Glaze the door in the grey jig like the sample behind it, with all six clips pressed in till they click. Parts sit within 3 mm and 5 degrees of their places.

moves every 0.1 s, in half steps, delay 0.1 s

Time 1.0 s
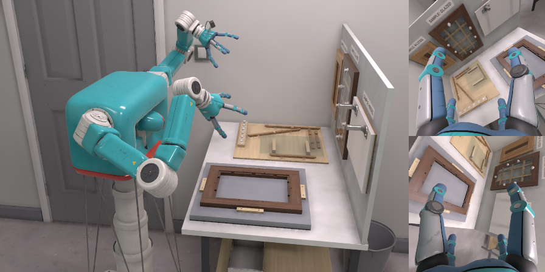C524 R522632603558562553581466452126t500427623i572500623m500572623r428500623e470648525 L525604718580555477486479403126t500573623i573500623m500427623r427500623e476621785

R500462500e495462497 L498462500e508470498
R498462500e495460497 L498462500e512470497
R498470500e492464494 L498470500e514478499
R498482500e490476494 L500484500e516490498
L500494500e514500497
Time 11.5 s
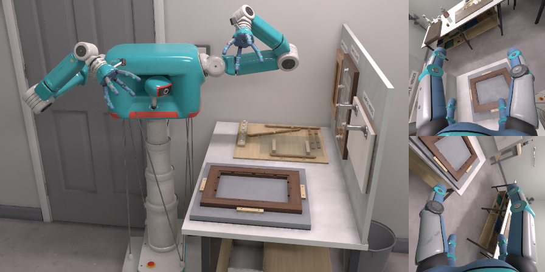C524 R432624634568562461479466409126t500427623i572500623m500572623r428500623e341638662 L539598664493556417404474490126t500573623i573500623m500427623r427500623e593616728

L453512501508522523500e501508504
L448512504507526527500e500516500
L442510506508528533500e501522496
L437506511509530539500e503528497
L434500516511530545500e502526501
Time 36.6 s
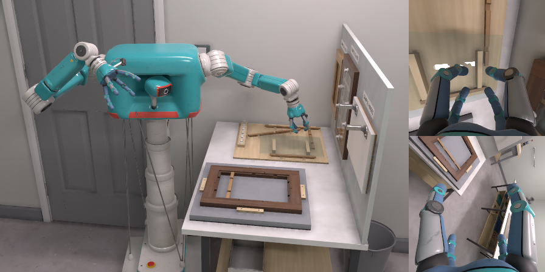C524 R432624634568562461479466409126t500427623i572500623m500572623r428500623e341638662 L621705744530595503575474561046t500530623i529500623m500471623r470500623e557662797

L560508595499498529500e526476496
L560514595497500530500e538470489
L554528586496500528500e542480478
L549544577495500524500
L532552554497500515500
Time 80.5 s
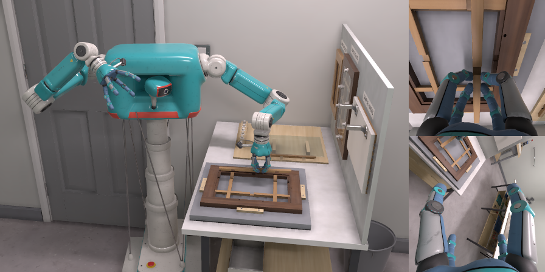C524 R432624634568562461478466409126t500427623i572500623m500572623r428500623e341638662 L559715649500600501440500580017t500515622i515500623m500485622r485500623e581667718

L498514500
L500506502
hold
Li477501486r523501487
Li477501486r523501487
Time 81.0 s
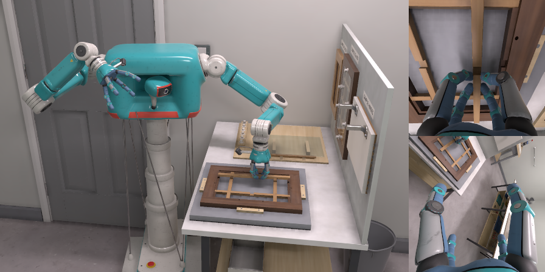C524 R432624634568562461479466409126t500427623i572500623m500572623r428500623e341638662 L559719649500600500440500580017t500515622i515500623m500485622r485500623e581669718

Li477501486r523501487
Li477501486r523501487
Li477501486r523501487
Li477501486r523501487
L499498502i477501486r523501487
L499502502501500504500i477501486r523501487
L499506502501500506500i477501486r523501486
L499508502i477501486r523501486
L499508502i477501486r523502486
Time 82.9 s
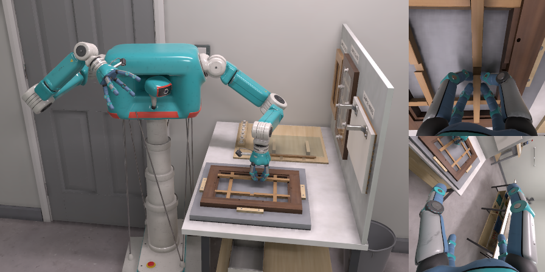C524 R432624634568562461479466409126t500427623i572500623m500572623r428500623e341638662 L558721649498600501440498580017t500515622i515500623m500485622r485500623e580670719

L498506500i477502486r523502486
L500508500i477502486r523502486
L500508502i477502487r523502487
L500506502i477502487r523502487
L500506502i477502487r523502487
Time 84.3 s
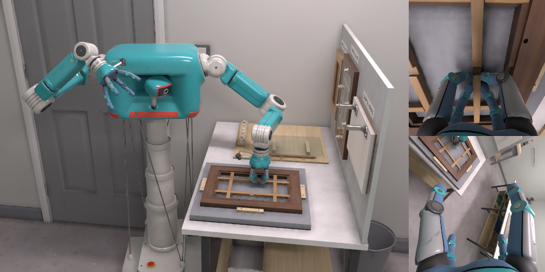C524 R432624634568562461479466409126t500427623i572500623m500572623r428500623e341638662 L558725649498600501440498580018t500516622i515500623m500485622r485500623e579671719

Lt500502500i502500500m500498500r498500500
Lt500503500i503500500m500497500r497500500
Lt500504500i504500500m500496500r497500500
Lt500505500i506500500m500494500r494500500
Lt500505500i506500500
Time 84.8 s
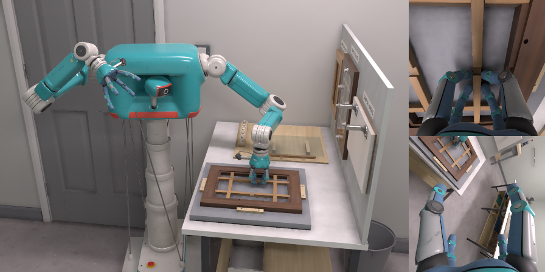C524 R432624634568562461479466409126t500427623i572500623m500572623r428500623e341638662 L558725649498600501440498580026t500520623i519500623m500481623r480500623e579671719

Lt500502500i504500500r497500500
hold
hold
hold
L502468501498498499500t500509500i509500500m500491500r491500500
L506440507495498497500t500518500i517500500m500483500r482500500
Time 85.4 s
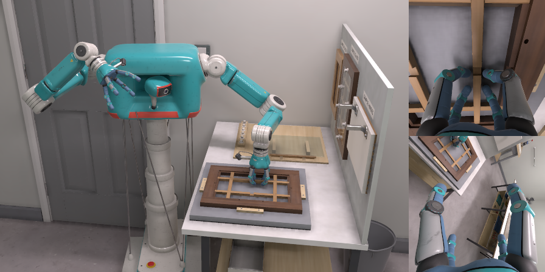C524 R432624634568562461479466409126t500427623i572500623m500572623r428500623e341638662 L558724649498600501440498580034t500523623i524500623m500476623r477500623e580670719

L517426529488500493500t500524500i524500500m500476500r476500500
L533428554481500488500t500518500
L547444575475500483500m500488500
L554462586476500479500
L556476589487500480500
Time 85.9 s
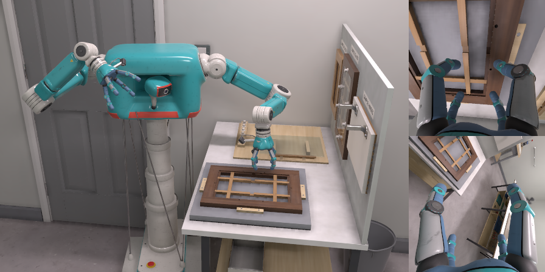C524 R432624634568562461479466409126t500427623i572500623m500572623r428500623e341638662 L565708659507599487440515579081t500547623i547500623m500453623r454500623e587661734

L561486590497498486500
L563494592504498491500r499500500e491466601
L564498594509498494500
L562500594509498496500
L563500592510498498500
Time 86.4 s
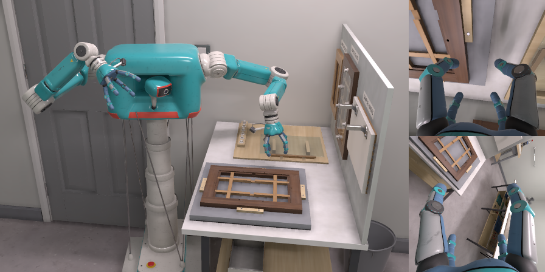C524 R432624634568562461479466409126t500427623i572500623m500572623r428500623e341638662 L582705683519597483442525577083t500548623i548500623m500452623r452500623e587649763

L563504592514498507500
L563508590519498518500e474492554
L562520586516498525500e472514540
L556532579512500526500e478516528
L538538555509500519500
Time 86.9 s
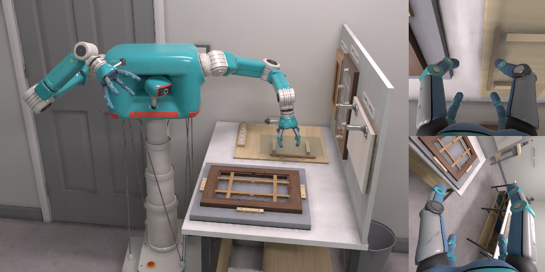C524 R432624634568562461479466409126t500427623i572500623m500572623r428500623e341638662 L600708707509599496439509579083t500548623i548500623m500452623r452500623e580646780

L520538532504500509500
L507530513
L501516504
L500504500
L500500500
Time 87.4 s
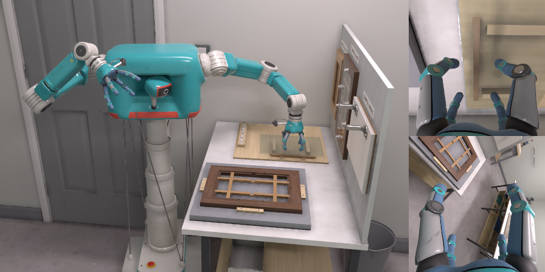C524 R432624634568562461479466409126t500427623i572500623m500572623r428500623e341638662 L605717716500600499439501579083t500548623i548500623m500452623r452500623e578649782

hold
hold
L500498500
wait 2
L497504495508500500500
L495510487518502498500
L494516485520502497500
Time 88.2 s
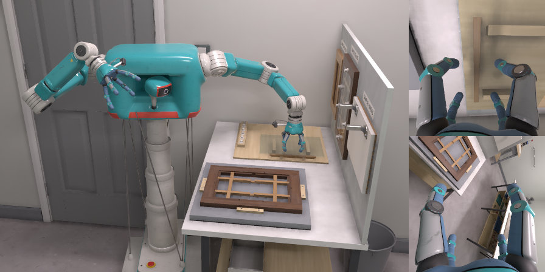C524 R432624634568562461478466409126t500427623i572500623m500572623r428500623e341638662 L605719714501600506439496579083t500548623i548500623m500452623r452500623e580649778

L495520489518500498500
L498520500
L500516510504500499500
L500508516
L500500518
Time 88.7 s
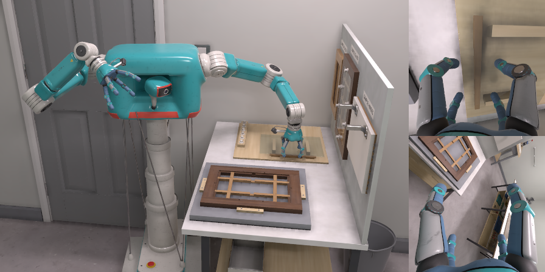C524 R432624634568562461479466409126t500427623i572500623m500572623r428500623e341638662 L604724715502599515439490579083t500548623i548500623m500452623r452500623e582650774

L503498522
L503498530
L504498534
L505498536
L504498534
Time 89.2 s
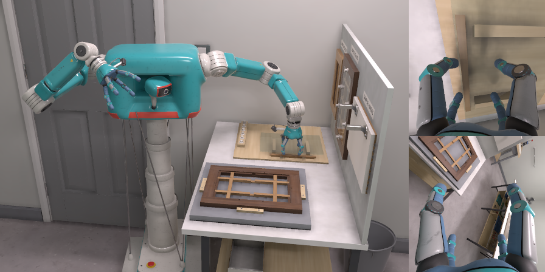C524 R432624634568562461479466409126t500427623i572500623m500572623r428500623e341638662 L605724721502599514439490579084t500548623i549500623m500451623r452500623e580649778

L503498530i499500500
L502496524
L500498518
L499498506
L500496500m500501500
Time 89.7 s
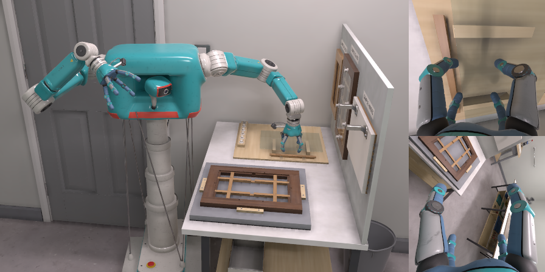C524 R432624634568562461479466409126t500427623i572500623m500572623r428500623e341638662 L606724728502599514439490579084t500548623i549500623m500451623r452500623e578647783

hold
hold
hold
L501474496t500492500i492500500m500508500r508500500
L501456485502500500500t500488500i488500500m500512500r512500500e503496497
L500464459t500488500i488500500m500512500r512500500e512518472
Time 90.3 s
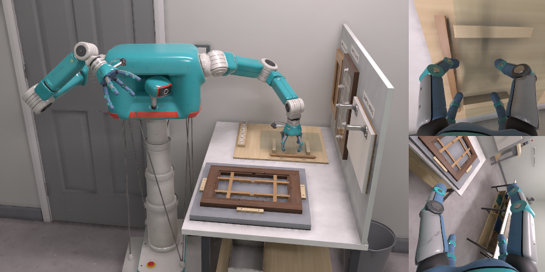C524 R432624634568562461479466409126t500427623i572500623m500572623r428500623e341638662 L606720727503599515439490579077t500545623i546500623m500454623r454500623e578646783

L501484434504500499500t500488500i488500500m500512500r512500500e524528447
L502504438t500498500i497500500m500503500r503500500e526520444
L502516458502500501500t500492498i488500497m500512497r512500497
L500516482t500496500i495500500m500505500r505500500
L499512496t500493499i491500498m500509498r509500498
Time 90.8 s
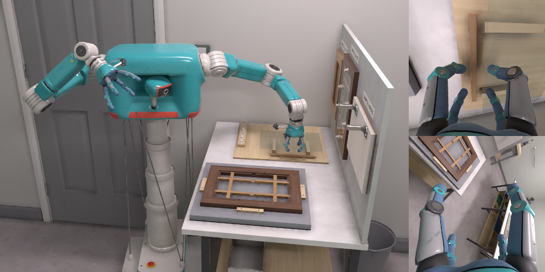C524 R432624634568562461478466409126t500427623i572500623m500572623r428500623e341638662 L606719713502598517439487578050t500532622i531500622m500469622r469500622e583651772

L500506502498500500500t500499501i500500501m500500501r500500501
Lt500496499i493500498m500507498r507500498
Lt500502501i502500501m500498501r498500501
Lm500498501
hold
Lt500501500
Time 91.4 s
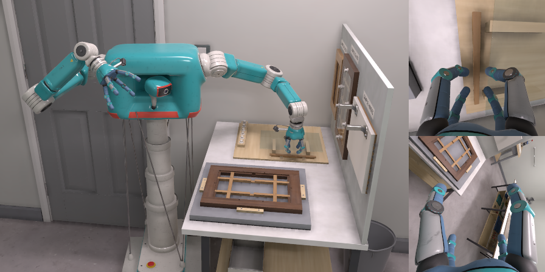C524 R432624634568562461479466409126t500427623i572500623m500572623r428500623e341638662 L606721713502599516439488579045t500530623i528500623m500471623r472500623e583651772

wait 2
L497518497
L496536493r499500500
L496536493
L500526498501500498500
L500514500
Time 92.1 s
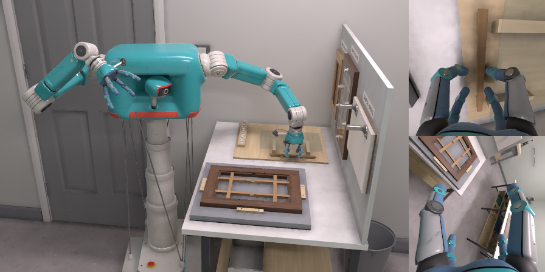C524 R432624634568562461479466409126t500427623i572500623m500572623r428500623e341638662 L605727712502599517439488579046t500530623i529500623m500471623r470500623e582655770

L499502496
L498498492
L499498486
L498498484
L498498484
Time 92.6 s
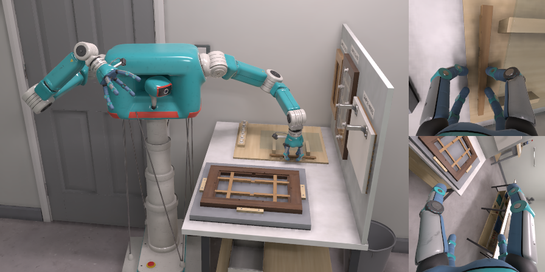C524 R432624634568562461479466409126t500427623i572500623m500572623r428500623e341638662 L605729710503598517439488578046t500530623i529500623m500471623r470500623e583656767

L498498484
L499498486
L500496490
hold
L499494504
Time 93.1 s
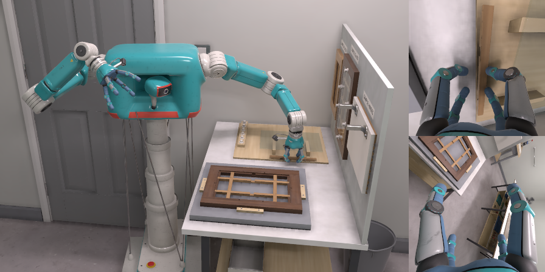C524 R432624634568562461479466409126t500427623i572500623m500572623r428500623e341638662 L605728706503598517439488578046t500530623i529500623m500471623r470500623e583657765

L500494508
hold
L501498504
hold
hold
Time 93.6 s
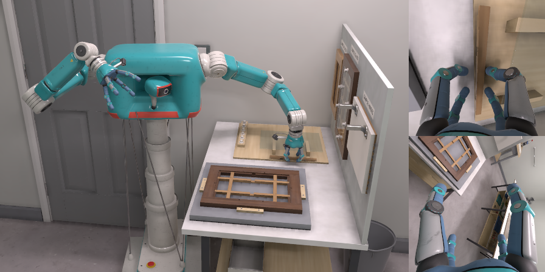C524 R432624634568562461479466409126t500427623i572500623m500572623r428500623e341638662 L605728707502598517439488578046t500530623i529500623m500471623r470500623e583657766

hold
L500502508486502503500t500495500i496500500m500504500r504500500
L501504514475504506500
L502506516474504504500i496500500m500505500r504500500
L500508510478502503500t500495500i496500500m500505500r504500500
L499504504486502503500t500496500i496500500m500505500r504500500
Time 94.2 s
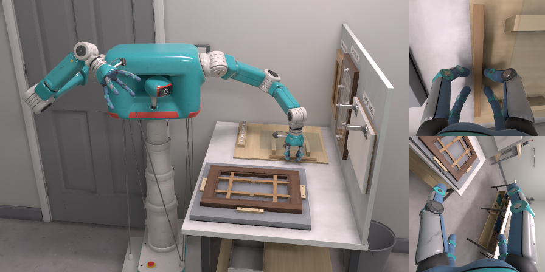C524 R432624634568562461479466409126t500427623i572500623m500572623r428500623e341638662 L605729710500600502441499581037t500525623i525500623m500475623r474500623e578658775

L500500502t500495500i496500500m500505500r504500500
Lt500495500i496500500m500505500r505500500
Lt500496500i496500500m500505500r504500500
Lt500495500i496500500m500505500r505500500
Lt500495500i496500500m500505500r505500500
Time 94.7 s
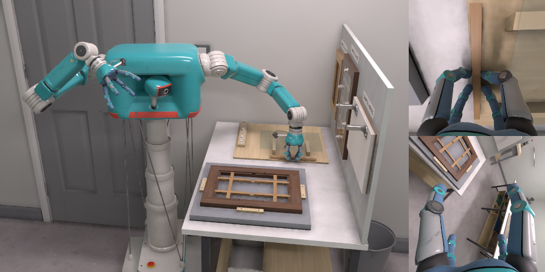C524 R432624634568562461479466409126t500427623i572500623m500572623r428500623e341638662 L605730710499600498442501581024t500518623i520500623m500481623r478500623e578658776

Lt500501500i496500500m500501500r505500500
Lt500501500i501500500r505500500
Li501500500r506500500
Lt500496499i495500498m500506498r505500498
Lt500489495i485500493m500515492r514500492
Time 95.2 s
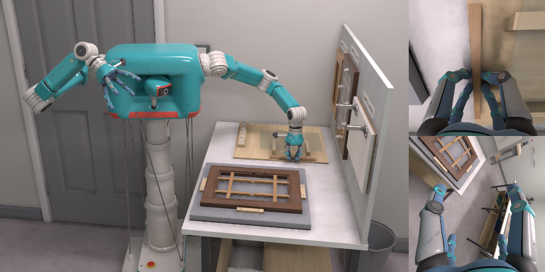C524 R432624634568562461479466409126t500427623i572500623m500572623r428500623e341638662 L605729710499600498442501581023t500518624i519500623m500482624r482500624e578658776

Lt500483491i477500487m500524486r522500486
Lt500483490i476500486m500525485r523500485
Lt500484491i478500487m500523486r522500487
hold
L500492500t500485492
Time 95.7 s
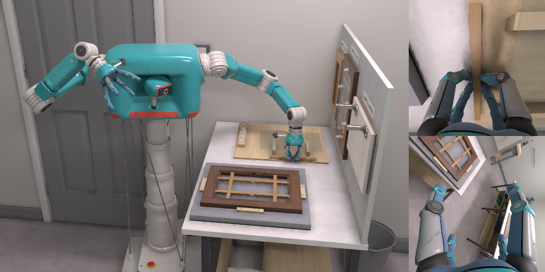C524 R432624634568562461479466409126t500427623i572500623m500572623r428500623e341638662 L605730710499600498442501581017t500515622i516500622m500485622r485500622e578658776

L500470500
L500444498500500498500
L494420491499506496500
L485410481499516496500
L471426464496524493500
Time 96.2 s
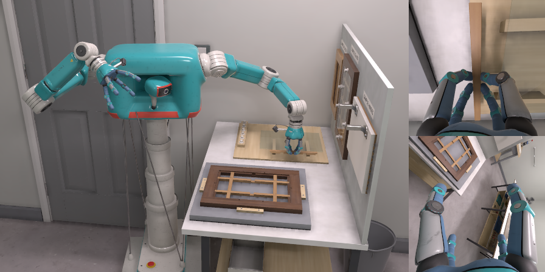C524 R432624634568562461479466409126t500427623i572500623m500572623r428500623e341638662 L604716708501600497445503583017t500515622i516500622m500485622r485500622e580650778

L458450446495530487500
L454468439494532485500
L457480440495534487500
L457488442497534488500
L458492444498534492500r521500488
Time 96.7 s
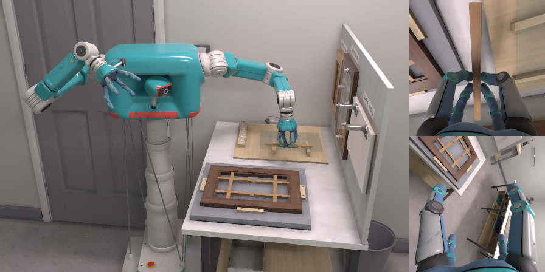C524 R432624634568562461478466409126t500427623i572500623m500572623r428500623e341638662 L593706694511599491472511595017t500515622i516500622m500485622r485500622e585647769

L460494444501536494500
L460496446503536495500
L460496446503536497500
L461498448503536497500
L463498447503536497500
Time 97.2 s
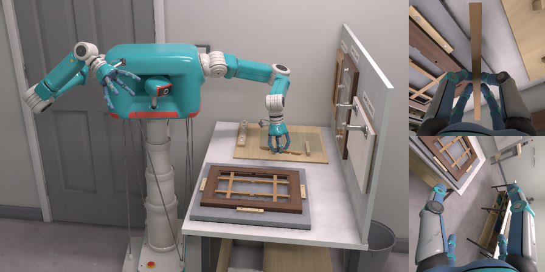C524 R432624634568562461478466409126t500427623i572500623m500572623r428500623e341638662 L582705678513599489506510599017t500515622i516500622m500485622r485500622e591646753

L463498449503536497500
L463498449503536495500
L461498448501536496500
L460498446501536498500t500485491m499523486r520500489
L458498446504536499500
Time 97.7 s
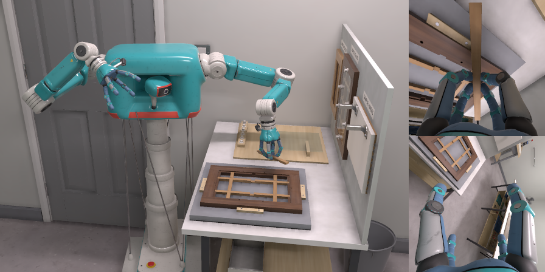C524 R432624634568562461478466409126t500427623i572500623m500572623r428500623e341638662 L571705664514598487539507592017t500515622i516500622m500485622r485500622e592648736

L458500444506534501500
L457504442509534504500
L457508440512534507500
L457510440513532511500
L457520440513530511500
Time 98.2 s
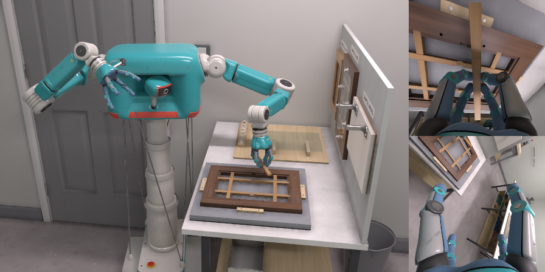C524 R432624634568562461478466409126t500427623i572500623m500572623r428500623e341638662 L559707648507599492567502575016t500515622i516500622m500485622r485500622e587655716

L459530442513528511500
L469538458510520508500
L482538478505512503500m499523486
L492528494500506500500m499523486
L498514500m499523486
